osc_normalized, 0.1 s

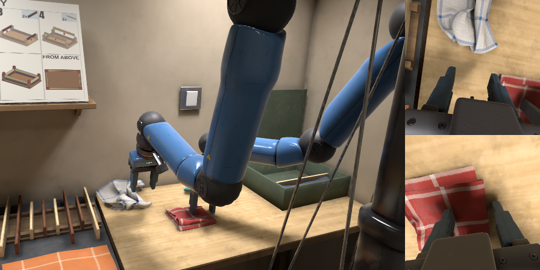R 471 92 22, 0 6 -100, -1 -100 -6, 61. L 535 274 108, 31 1 -95, 0 -100 0, 52. Base. Camera -424 577 549, 85 -45 -26, -45 -89 5

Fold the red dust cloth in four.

[0.001, 0.000, -0.011, 0.000, 0.000, 0.000, -0.29, 0.000, 0.000, 0.000, 0.000, 0.000, 0.000, -0.10, 0.000, 0.000, 0.000]
